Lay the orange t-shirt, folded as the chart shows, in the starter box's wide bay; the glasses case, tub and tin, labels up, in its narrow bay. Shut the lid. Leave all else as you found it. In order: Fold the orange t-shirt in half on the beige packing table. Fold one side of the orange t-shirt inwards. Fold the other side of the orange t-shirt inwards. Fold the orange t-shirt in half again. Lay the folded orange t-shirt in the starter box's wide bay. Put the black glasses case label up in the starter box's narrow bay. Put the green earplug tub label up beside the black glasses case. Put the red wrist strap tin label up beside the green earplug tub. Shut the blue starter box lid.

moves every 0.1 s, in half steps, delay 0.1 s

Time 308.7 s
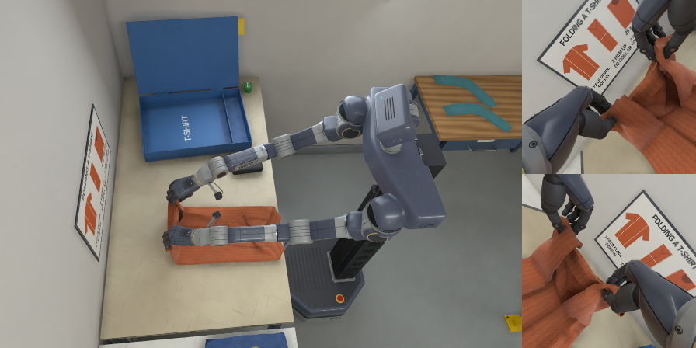C558 R447878446463593495419465453000t517546621i520561626m504560625r488556622l472556609e555845500 L449878402463593496590535473002t517456622i522439626m504440625r487444622l473444609e568845403

R486498498 L486498498 B491501499
R488496496 L488496496 B492501499
R488498498 L490498497 B493500499
R490498499 L492498499 B494500500
R492498499500498500500 L492498499 B495500500
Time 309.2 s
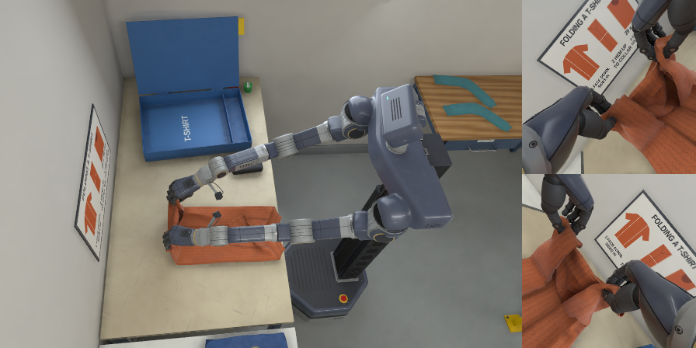C558 R447878446463593495419465453000t517546621i520561626m504560625r488556622l472556609e556841498 L449878402463593496590535473002t517456622i522439626m504440625r487444622l473444609e568841402

R494498499 L494496499 B495501500
R496496499 L496498499 B496500500
R500496500 B497500500
R502498500 L500498498
R502500500 L500498500
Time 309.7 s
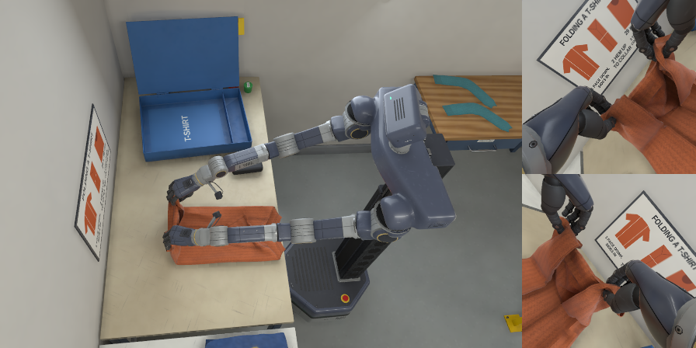C558 R447878446463593495419465452000t517546621i520561626m504560625r488556622l472556609e557839497 L449878402463593496590535473002t517456622i522439626m504440625r487444622l473444609e569838401

hold
hold
hold
hold
R510490499500500502500 L510490499500500502500
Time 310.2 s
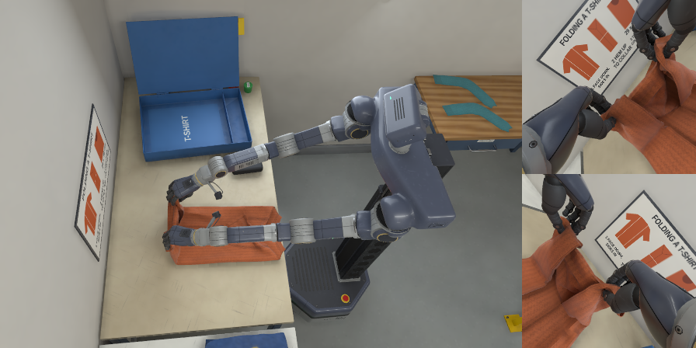C558 R447878446463593495419465452000t517546621i520561626m504560625r488556622l472556609e557839497 L449878402463593496590535473002t517456622i522439626m504440625r487444622l473444609e569838401

R518482500 L518482500
R526472501499500504500 L526472501499500504500
R534464500499500506500 L534464500499500506500
R540460501499500508500 L542460501499500508500
R542460501501502508500 L544458502499500508500
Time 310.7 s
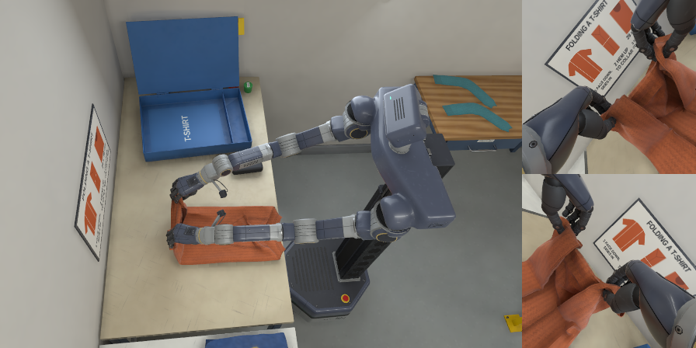C558 R452872446460592495420463453000t517546621i520561626m504560625r488556622l472556609e560843500 L453873402460591495589537473002t517456622i522439626m504440625r487444622l473444609e574844403

R544460502501502506500 L544458500499500506500
R544460500499500506500 L544458500499500506500
R544458502499500508500 L544458502499500506500
R546454502499500508500 L544456504499500508500
R546454502499500508500 L546456502499500508500
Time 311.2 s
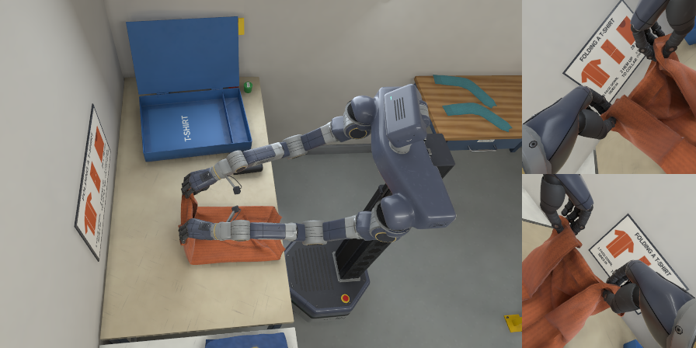C558 R463861446453588495423457453000t517546621i520561626m504560625r488556622l472556609e568851504 L465861403454589494586543472002t517456622i522439626m504440625r487444622l473444609e583852406

R548460502499500508500 L548460502499500508500
R550472503499500508500 L550472503499500508500
R552484503501500508500 L552484503499500508500
R554498501501500508500 L554498501501500508500
R556506501499500508500 L556506503501500508500
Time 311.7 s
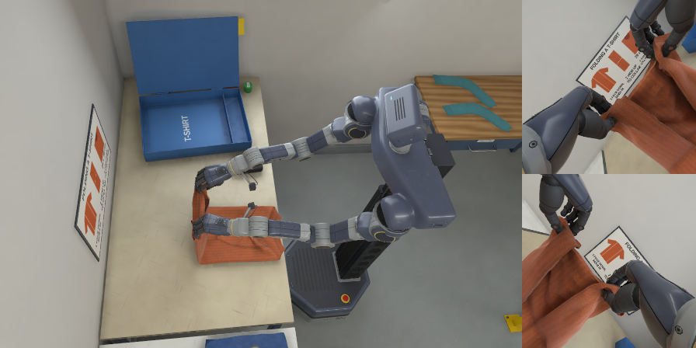C558 R475852447447584494427450454000t517546621i520561626m504560625r488556622l472556609e577857506 L478853404447584493582550472002t517456622i522439626m504440625r487444622l473444609e593859406

R560512504499500508500 L558512504499500508500
R560514504499500508500 L560514504499500510500
R560516504499500510500 L560518504499500510500i498520492
R558520504499500508500 L558518504499500508500
R556522503501500508500 L556520503499500508500
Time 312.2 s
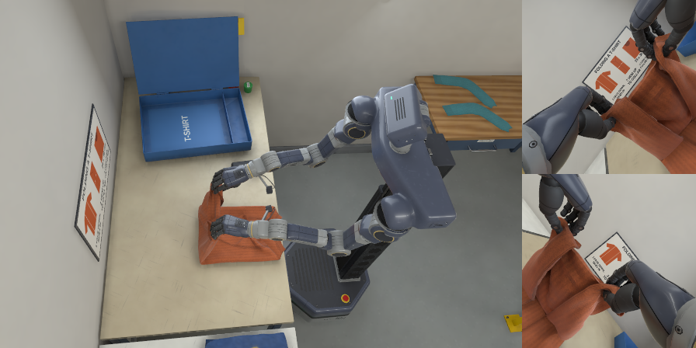C558 R491856448440580493431444455000t517546621i520561626m504560625r488556622l472556609e595866504 L493856405440579493578556471002t517456622i522439626m504440625r487444622l473444609e611867402

R554522503501500508500 L554524503499500508500
R554526503499500508500 L554528503499500506500
R554530505499500508500 L554528505499500506500t502478489
R552532503499500506500 L552530505499500508500
R550534503499500506500 L550534504499500508500
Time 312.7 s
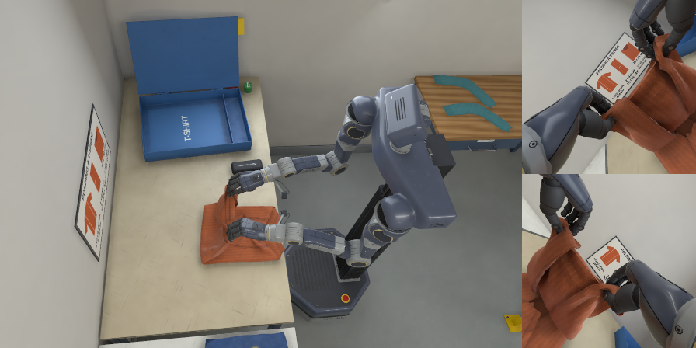C558 R505862449434575492436438455000t517546621i520561626m504560625r488556622l472556609e619870499 L507862406434575492574561471002t517456622i521439626m504440625r487444622l473444609e630870394

R546536504499500508500 L546536502499500508500
R544536504499500508500 L544538502499500508500
R542540501499500506500 L542540501499500506500
R540542503499500506500 L540542503499500506500
R538544505499500508500 L538544503499500508500
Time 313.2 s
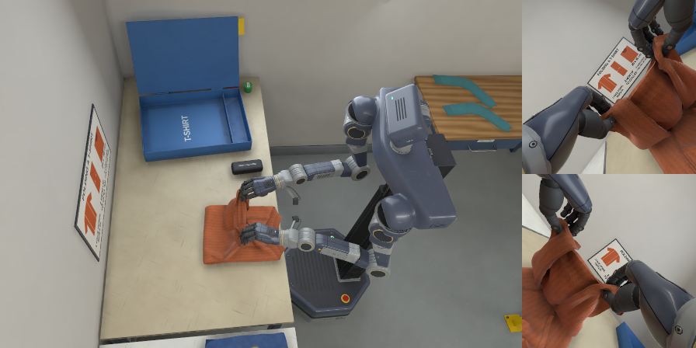C558 R517872450429570492440434455000t517546621i520561626m504560625r488556622l472556609e640867493 L519872406429570491569566470002t517456622i521439626m504440625r487444622l473444609e647868384

R536546505499500508500 L538546503499500508500
R534546502499500506500 L536546503499500506500
R532546502499500506500 L532546504499500506500
R532546502499500506500 L530548504499500506500
R530548502499500506500 L528548502499500506500
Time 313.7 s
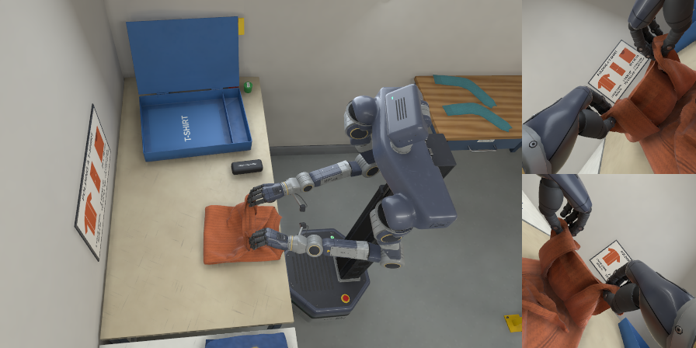C558 R526885451425565491444430456000t517546621i520561626m504560625r488556622l472556609e650863496 L529885407425565491565570470001t517455621i521438626m504440625r487444622l473444609e660864394

R528548504499500506500e510494515 L526548501501500506500
R526546501501500506500 L524546499501500506500
R518538500501500506500 L520538501499500506500
R512528502499500504500 L514528500
R508516501 L508516499500500502500
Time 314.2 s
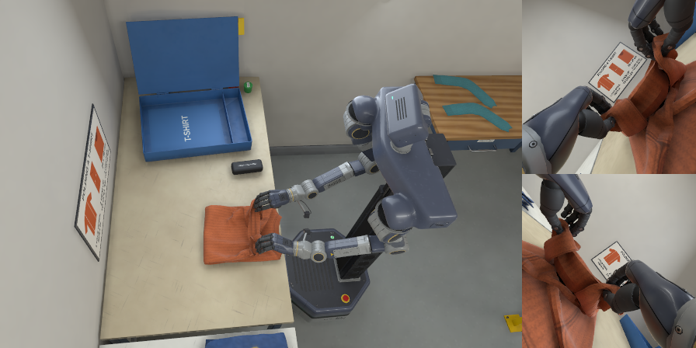C558 R533897451421561491449427456000t517546621i520561626m504560625r488556622l472556609e653862499 L535897408421561491560574470001t517455621i521438626m504440625r487444622l473444609e664861405

hold
hold
hold
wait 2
R500500500
R498500500
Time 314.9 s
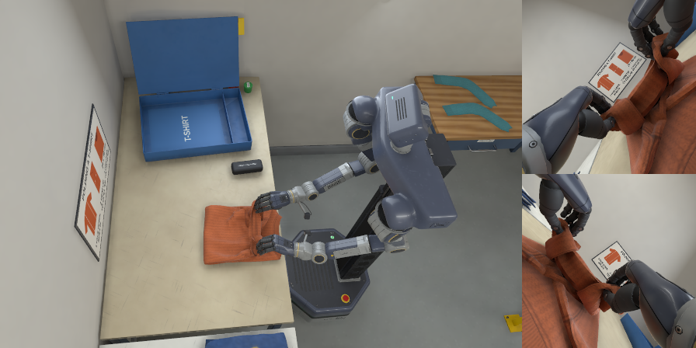C558 R534899451421560491449426456000t517546621i520561626m504560625r488556622l472556609e653862499 L536899408421560491560574469001t517455621i521438626m504440625r487444622l473444609e664861406

hold
hold
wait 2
R506502501 L506502501
R510504501 L508506501
R514508502 L512510500
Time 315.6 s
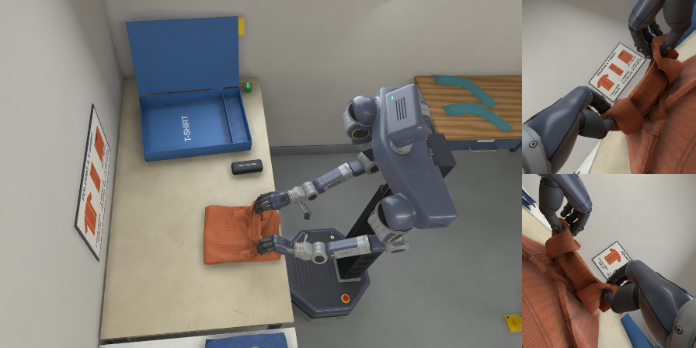C558 R534899451421560491449426456000t517546621i520561626m504560625r488556622l472556609e653862499 L536899408421560491560574469001t517455621i521438626m504440625r487444622l473444609e664861406

R516512502 L516510500
R518514502 L520512501
R520514505 L522514501
R520514505 L522516501
R520514505 L520516501
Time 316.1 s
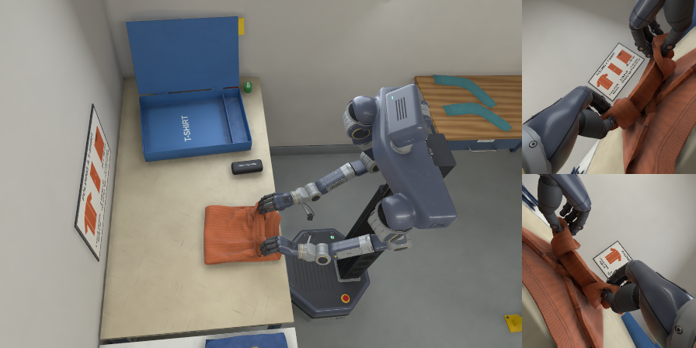C558 R538903452421560491449426456000t517546621i520561626m504560625r488556622l472556609e655861500 L541903408421560491560574469001t517455621i521438626m504440625r487444622l473444609e666859408

R520514505 L520516499
R520516505 L522514499
R518514504 L520514501e506494513
R516512504 L518512500r501502500
R512510504 L514508500
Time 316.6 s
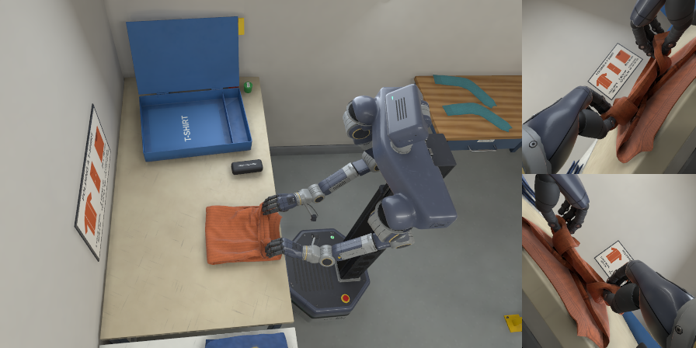C558 R543907453421560491449426456000t517546621i520561626m504560625r488556622l472556609e657859501 L546907408421560491560574469001t517455621i521438626m504440625r487445622l473444609e668858410

R510506503 L510506499
R506502501 L506504499
R502500500
hold
hold
hold
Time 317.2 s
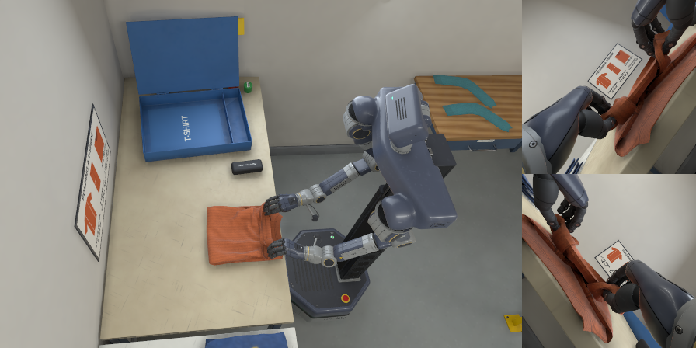C558 R545908454421560491449426456000t517546621i520561626m504560625r488556622l472556609e658859501 L548908408421560491560574469001t517455621i521438626m504440625r488445622l473444609e669857411

R500496498t501514494i500484495m500494498 L498496500t501484493i500517494m500506497
R498494498t501512495i500485495 L498494502t500487495i500515495m500505498
R498494498t500507497i501488496m500496498r499500500l500502500 L498494502t499492497i499512496m500504498r500499499l500498500
R498496498t499495501i501496498m501500499r500504500l500506500 L498494502t498504500i499505498m500500499r500495499l500494500
R498496498t498486503i501502499m501503500r500508500l501508500 L497494504t498512502i500499499m500497500r500493499l499491500
R499494496t498487503l500507500 L497494504t498512502r500494500l500493500
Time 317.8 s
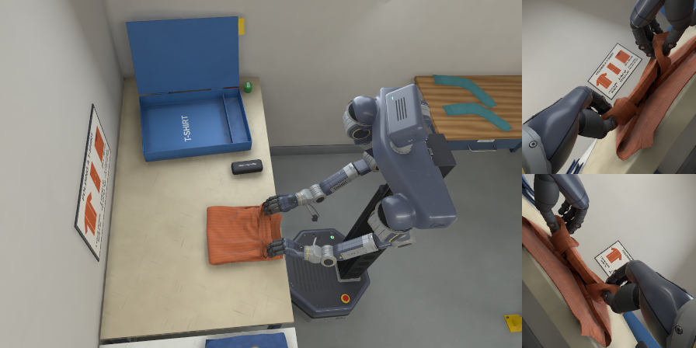C558 R544907453421560491449426456002t517543622i521560626m504560625r487557622l472559609e658859501 L547907408421560491560574469004t517458622i521439626m504440625r488443622l473442609e669857411

R499494496t499485502i500508501m500506501r500507500l500507500 L498494502t498514501i500493500m500494500r500492500l500493500
R498494498t500493500i500504500m500504500r500504500l500504500 L498494502t499507500i500496500m500496500r500495500
R498494498t500494500i500506500m500506500r500506500l500506500 L500494502t500506500i500494500m500494500r500493500l500494500
R501494496t500498500i500503500m500503500r500503500l500503500 L500494502r500496500
R501494496t500495500i500506500m500506500r500506500l500506500 L500494502t500505500i500494500m500495500r500494500l500494500
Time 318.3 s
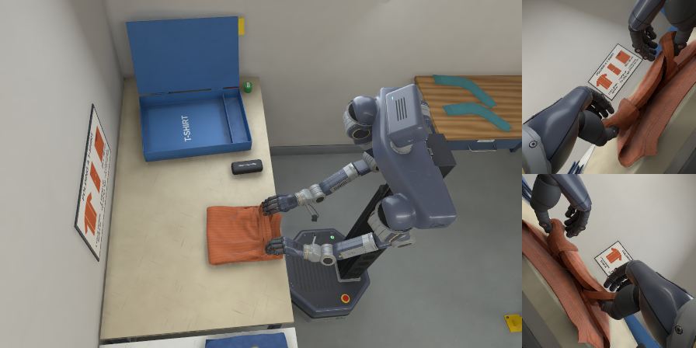C558 R543906452421560491449426456025t515526624i521566625m504567625r487567622l472569609e658859500 L546906409421560491560574469026t515474624i521434625m504433625r488433621l472431609e669857411

R500494498m500503500r500504500 L499494504
R500494498t500494500i500506500m500506500r500506500l500506500 L499494504t500505500i500494500m500495500r500495500l500494500
R500494498 L500494502
hold
Lr500499500
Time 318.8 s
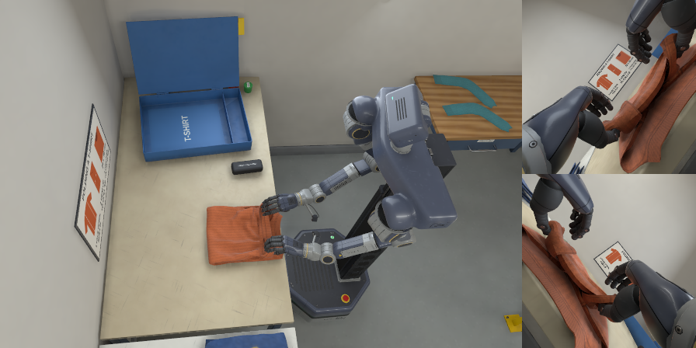C558 R543904452421560491449426456040t515520624i521574625m504574625r487575622l472577609e658859500 L546904410421560491560574470040t515480624i521425625m504426625r488425621l472423609e669857411

hold
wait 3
R508500501 L508500499
R516500502 L514500500
R524498505 L524498499
R529496508500500498500 L531496498500500498500
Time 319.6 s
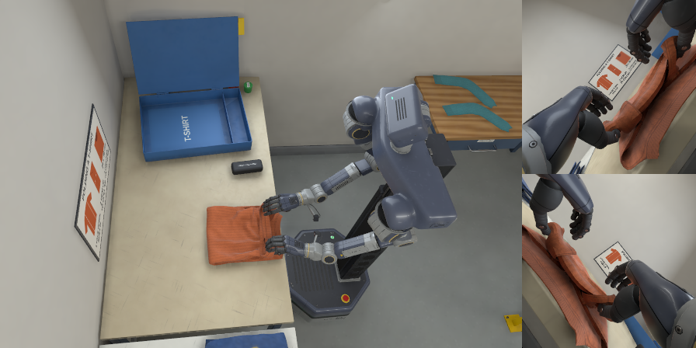C558 R545904452421560491449426456042t515519624i521575625m504575625r487576622l472577609e660858500 L548904410421560491560574469041t515481624i521425625m504425625r487424621l472422609e670856411

R533496506 L534496500
R535496507500500498500 L536496503500500498500
R537494507501500494500 L540496501501500492500
R541494507502500488500 L542492503502500488500
R542492505502500484500 L544490506502500484500
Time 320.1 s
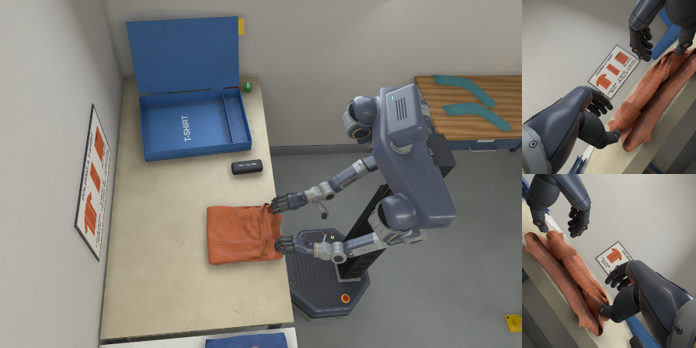C558 R555903454423564491446429456042t515519624i521575625m504575625r487576622l472577609e667853502 L558903410424564491563571470041t515481624i521425625m504425625r487424621l472422609e677850412

R540490505502500482500 L541490507500500484500
R530488504502500482500 L529490506500500484500
R518486502502500482500 L518488504502500482500
R504482501501500480500 L506482503503500478500
R496478499501500476500 L498478502503500474500
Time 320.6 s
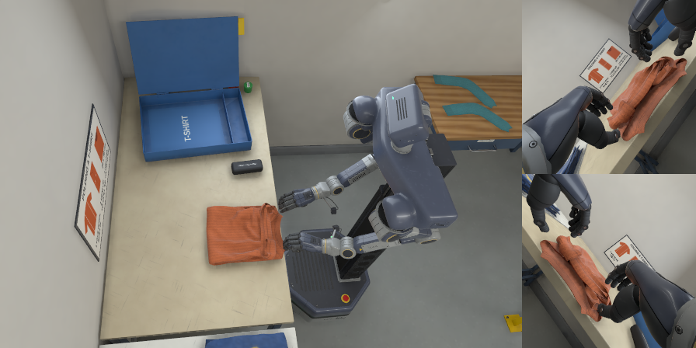C558 R563900455435576492435440454042t515519624i521575625m504575625r487576622l472577609e675844503 L567900412435576492574561471041t515481624i521425625m504425625r487424621l472422609e686842409

R490474499503500474500 L494474499503500474500
R488472500503500476500 L490472499503500478500
R486476500502500482500 L490476499500498482500
R488484500502500488500 L494482501500498486500
R494492501501500494500 L498490502
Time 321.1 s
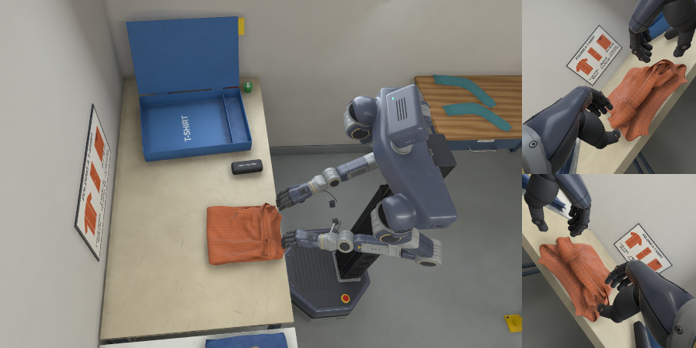C558 R561894455452587494424455453042t515519624i521575625m504575625r487576622l472577609e676844498 L566894412452587494585545473041t515481624i521425625m504425625r487424621l472422609e686845389

hold
R500498500
hold
hold
hold
hold
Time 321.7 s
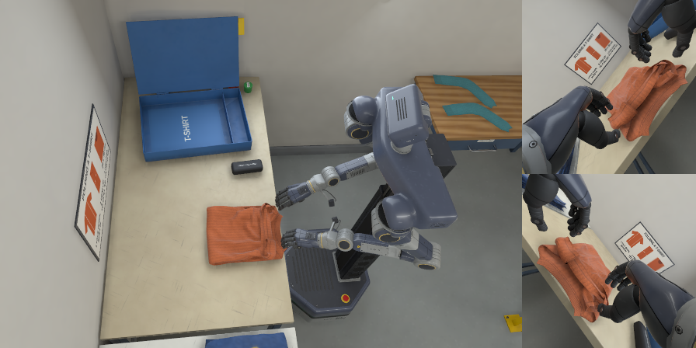C558 R561894455453588495423456453042t515519624i521575625m504575625r487576622l472577609e675844496 L565894412453588494586544473041t515481624i521425625m504425625r487424621l472422609e685846386

L498502500
hold
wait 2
R496500501501502496500t500497500i500503500m500502500r500503500l500503500 L496500501501500496500t500503500i500498500m500497500r500497500l500498500
R492500503499502490500t500496500i500504500m500503500r500504500l500504500 L490500503501498490500t500505500i500496500m500495500r500496500l500496500e474520466
R483500504500502484500t500493500i500507500m500507500r500507500l501505500 L480500501504496484500t500507500i500493500m500493500r500493500l501495500e457532458
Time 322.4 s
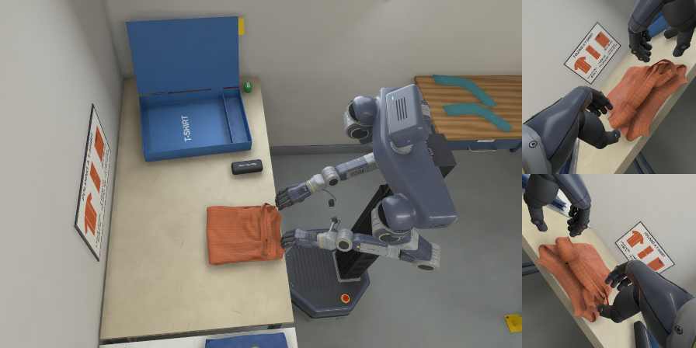C558 R560894455454589495423457453043t515518624i521575625m504576625r487576622l472578609e675844495 L565894412454589494586543473042t515482624i521424625m504425625r487424621l472422609e684847385

R479502505501504480500t500497500i500503500m500503500r500503500 L473500503505496480500t500504500i500497500m500497500r500497500l500497500
R475502505501504476500t500490500i500509500m500510500r500509500l501507500 L471502504503496476500t500509500i500491500m500491500r500491500l500493500
R473504505501504474500t500497500i500503500m500503500r500503500l500503500e453538458 L471504504503496474500t500503500i500497500m500497500r500497500l500497500
R471506504501504474500t500490500i500510500m500510500r500510500l500506499 L469506502503496474500t501510500i500490500m501490500r500490500l501493499
R471506502501506474500t501497500i500503500m500503500r500503500 L469506502503496474500t501503500i500498500m501497500r500497500l500497500
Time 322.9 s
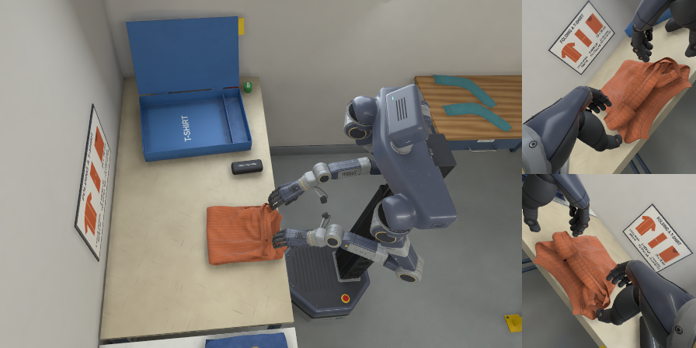C558 R555895456472596497414474456062t514508624i521585625m504586626r487586622l473587609e667852487 L559895413472596496594526477062t514491624i521414625m503415625r487414622l472413609e669858378

R472508500501504478500t501489500i500510500m500510500r500510500l499510497 L470508500503496478500t500510500i500490500m500490500r500490500l500492497
R470510498500502482500t500496500i500503500m500503500r500503500l500502500 L468508498502498482500t500503500i500497500m500497500r500497500l500497499
R466512496502500484500t500489500i500511500m500511500r500510500l500507497 L464512495502498484500t500510500i500490500m500490500r500490500l499491496
R464514497502500484500t500496500i500505500m500505500r500505500l500504498 L464514495502498484500t500504500i499497500m500496500r500497500l500496498
R468516498502500484500t500491499i500509499m500510500r500509500l500507496 L468516498502500484500t500510499i500490499m500490500r500490500l500492496
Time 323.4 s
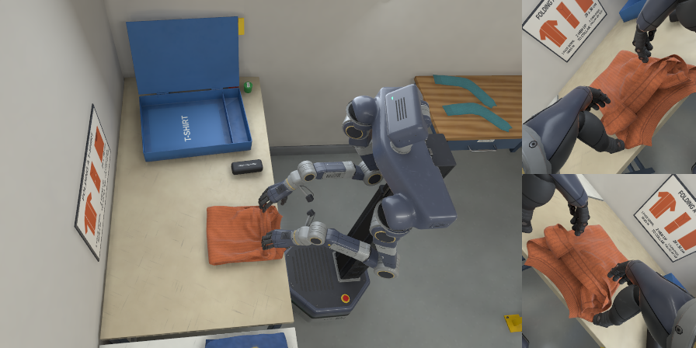C558 R547898456492600499410492458083t515498625i521596626m504595626r487596622l472595607e648863486 L551898412492600499598508480081t515501624i522405626m504405625r487404622l472404607e652867384

R474518497502500486500t500495499i500504499m500505499 L474516499502500486500t500504500i500496500m500496500r500496500l500495498
R486520498499500490500t500494499i500505499m500506500r500506499l499508496 L484520498501500490500t500506499i500494499m500493500r500493500l499493497
R496522499499500494500l499506497 L496522499
R504524501m500502500l499505497 L504526499500500498500l500498499
R506526501 L506526499l500498499
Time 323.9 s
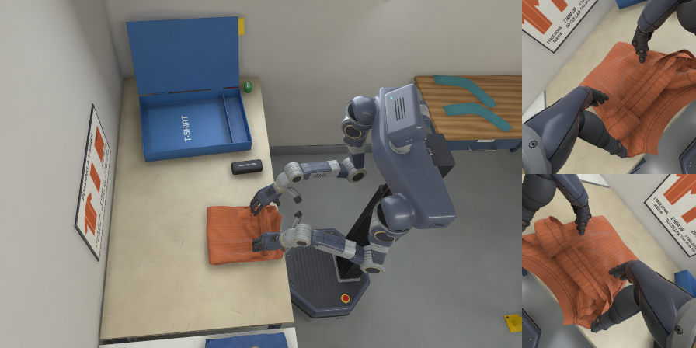C558 R542903456503600500409503458096t515489623i521604625m504606626r487606621l472602603e635869491 L545903412503600500598497480096t515511623i521396625m504394626r487394622l472397603e642869388

R506522501 L506522501
R506516501 L506516503
R504508501
L504502501
hold
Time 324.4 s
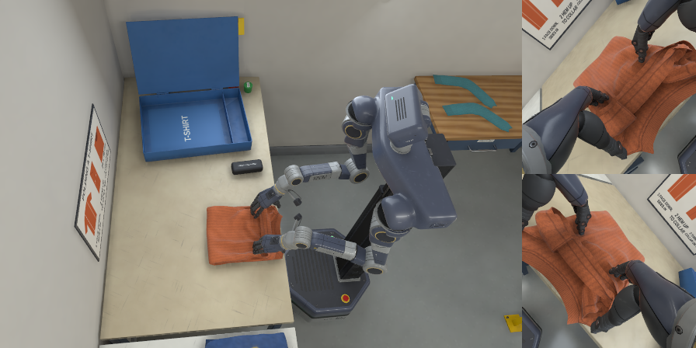C558 R543908456503600500409503458096t515488623i521604625m504606625r487607621l473601604e637868490 L546909412504600501598497480096t515512623i521396625m504394626r487393622l472396602e644869388

hold
hold
hold
hold
L502498500
hold
L502498500
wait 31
R506500501 L506500501
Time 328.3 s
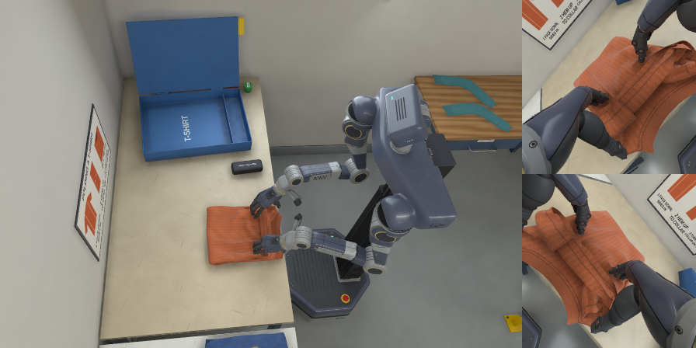C558 R543908456503600500409503458096t515488623i521604625m504606625r487607621l472602603e637868490 L546908412504600501598497480096t515512623i521396625m504394626r487393622l472396602e644869388

R510500501 L510500501
R514502502 L514502502
R518502502 L518502502
R520502503 L522502503
R522502503 L522502503
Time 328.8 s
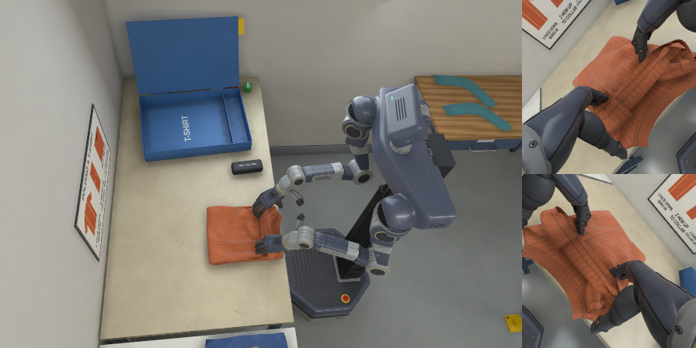C558 R546909456503600500409503458096t515488623i521604625m504606625r487607621l472603603e641867488 L549909412503600501598497480096t515512623i521396625m504394626r487393622l472395602e647868387

R524502503 L522502503
R522502503e527488481 L522502503
R522502503 L522500503
R524500503 L524500503
R524498503 L524500503
